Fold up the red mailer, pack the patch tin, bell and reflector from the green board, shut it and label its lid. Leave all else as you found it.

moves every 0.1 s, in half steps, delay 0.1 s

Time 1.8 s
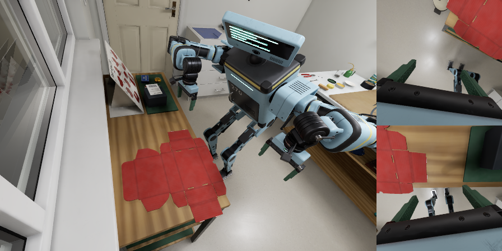C545 R519642436499600500445500584110e499599510 L603630339500600500445500584110e679581350

hold
B501502499
B503506496
B505512492
B507517489
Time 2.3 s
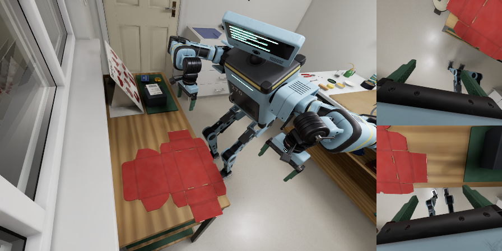C545 R519642435499600500446500584110e500599509 L601630337500600500446500584110e677581346

B510522486
B512527483
B514530480
B515533479
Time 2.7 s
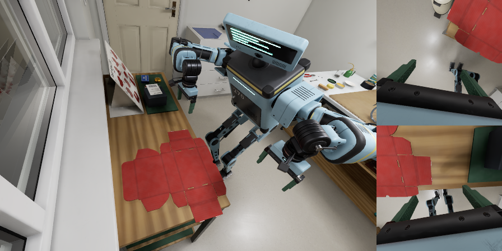C545 R518642428499600500451500587110e503599503 L596630326500600500451500587110e672581332

B515534478
B515534478
B515534478
B515533479
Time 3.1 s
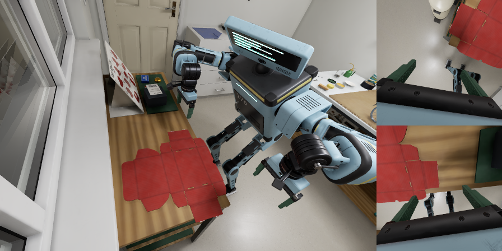C545 R518642420499600500456500590110e506599497 L588630314500600500456500590110e666581317

B514530480
B512526483
B510522486
B507517489
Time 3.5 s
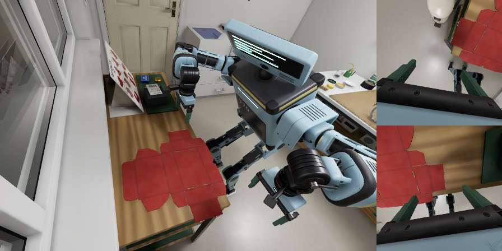C545 R516642412499600500462500592110e509599489 L580630302500600500462500592110e656581298

B505512492
B503506496
hold
hold
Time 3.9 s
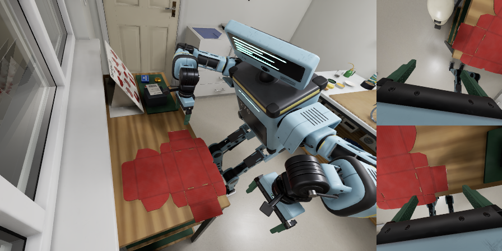C545 R515642410499600500463500593110e510599487 L577630299500600500463500593110e654581294

hold
hold
hold
hold
